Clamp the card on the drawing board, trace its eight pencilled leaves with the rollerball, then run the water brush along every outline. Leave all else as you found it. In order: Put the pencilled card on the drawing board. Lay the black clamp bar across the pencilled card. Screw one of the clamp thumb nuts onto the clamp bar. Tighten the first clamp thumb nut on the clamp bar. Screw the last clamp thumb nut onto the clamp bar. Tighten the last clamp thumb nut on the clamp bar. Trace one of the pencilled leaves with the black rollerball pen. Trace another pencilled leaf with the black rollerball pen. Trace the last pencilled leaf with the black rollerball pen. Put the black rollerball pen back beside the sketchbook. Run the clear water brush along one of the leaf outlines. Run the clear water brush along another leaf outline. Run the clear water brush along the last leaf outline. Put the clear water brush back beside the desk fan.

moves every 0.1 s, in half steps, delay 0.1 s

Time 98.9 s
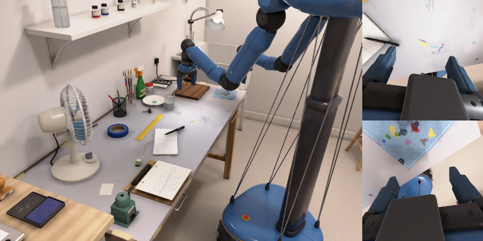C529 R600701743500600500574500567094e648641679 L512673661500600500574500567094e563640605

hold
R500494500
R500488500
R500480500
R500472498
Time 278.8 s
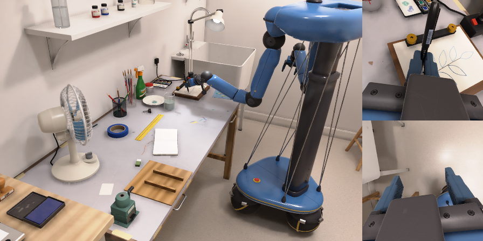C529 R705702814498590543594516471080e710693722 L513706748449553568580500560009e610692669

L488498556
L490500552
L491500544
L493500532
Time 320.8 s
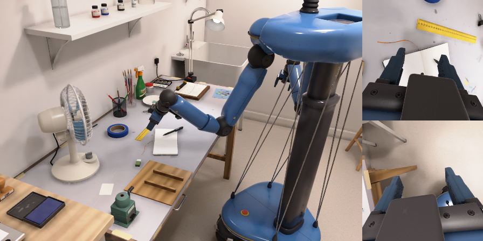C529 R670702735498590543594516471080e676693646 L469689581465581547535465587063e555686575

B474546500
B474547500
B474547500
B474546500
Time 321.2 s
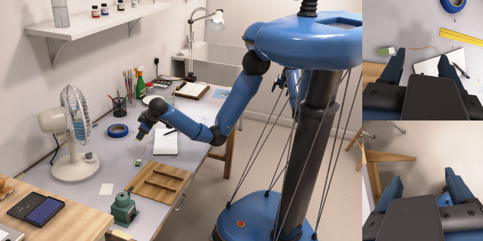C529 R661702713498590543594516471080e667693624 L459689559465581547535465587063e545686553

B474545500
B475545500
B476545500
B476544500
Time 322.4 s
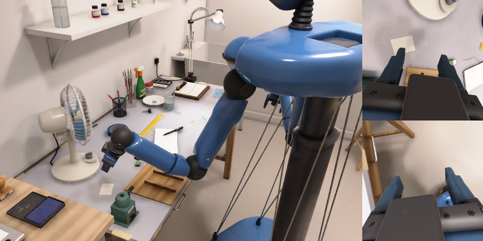C529 R636702655498590543594516471080e642693565 L434690501465581547535465587063e520686494

B483529500
B485527500
B486526500
B487523500
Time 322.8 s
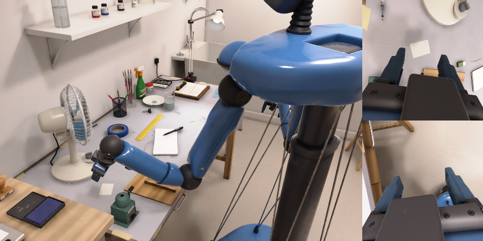C529 R630702641498590543594516471080e635693551 L428689487465581547535465587063e514686480

B488520500
B490518500
B491516500
B493513500
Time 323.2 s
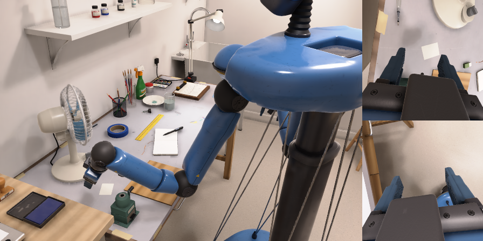C529 R626702632498590544594516471080e631693541 L424689478465581547535465587063e510686470

B494510500
B496508500
B497505500
hold
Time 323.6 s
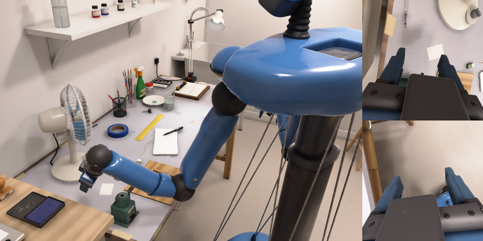C529 R624702627498590543594516471080e629693536 L422689473465581547535465587063e507686465

hold
hold
hold
hold
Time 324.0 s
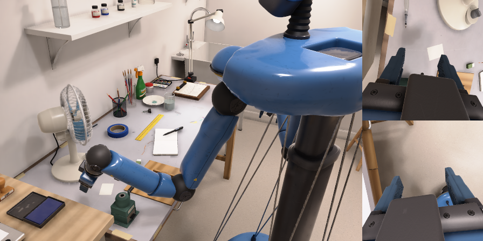C529 R624702627498590543594516471080e629693535 L423689474465581547535465587063e507686464

hold
L492506502498500498500
L482512507494500496500
L468520511490500492500
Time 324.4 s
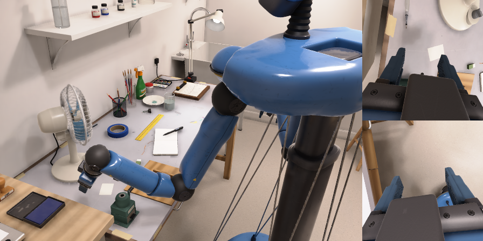C529 R624702627498590543594516471080e629693536 L421690474466582546535466587063e507685464

L456528513484498486500
L452534513477498483500
L452536511473498481500
L454534511473498479500
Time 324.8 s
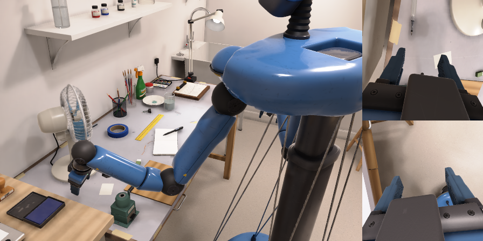C529 R624702627498590543594516471080e629693535 L412697477475591533531475592063e498681467

L456530511471498479500
L452530511471498479500
L450532512471498479500
L454532511475500483500
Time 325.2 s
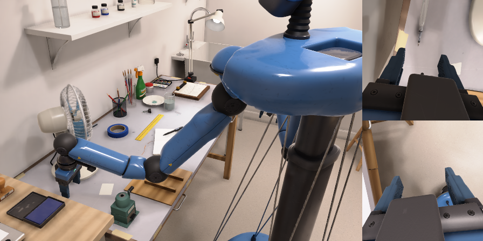C529 R624702627498590543594516471080e629693535 L401705479491599513526490596063e484672472

L462532509482500489500
L474526507488498492500
L486516504
L494508502498500500500
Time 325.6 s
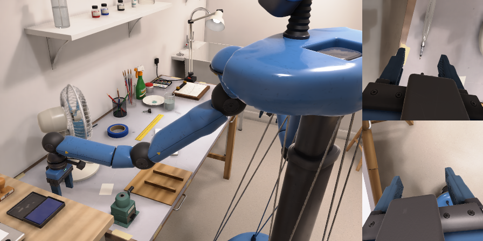C529 R624702627498590543594516471080e629693535 L394711481501600500525500597063e474661477

hold
hold
hold
L498502500500500500495
L498508500500500500481
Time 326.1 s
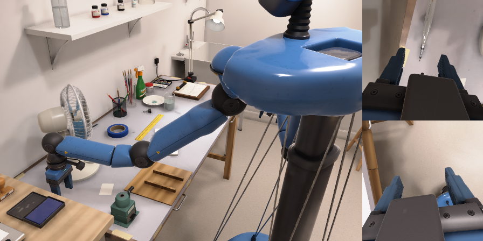C529 R624702627498590543594516471080e629693535 L394712481500600500526500597063e473661478

L498516500
L498524500500500500468
L496528500
L496532500500502500493
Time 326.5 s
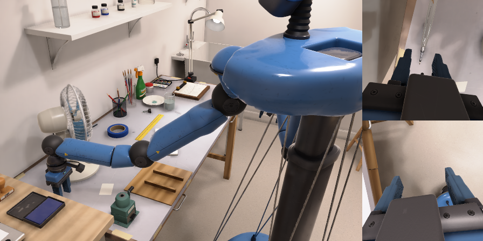C529 R624702627498590543594516471080e629693535 L393715481500600500526500597033e472660478

L496530500
L498526500
L500520500
L500516500
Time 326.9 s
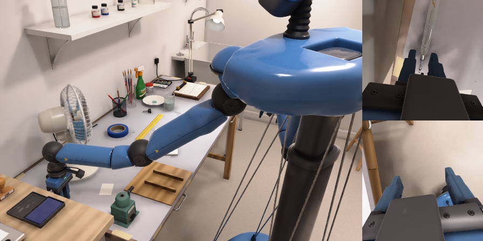C529 R624702627498590543594516471080e629693535 L392722481501600500527500596026e472659478

L500510500
L500504500
L500502500
L500502500500500500474
hold
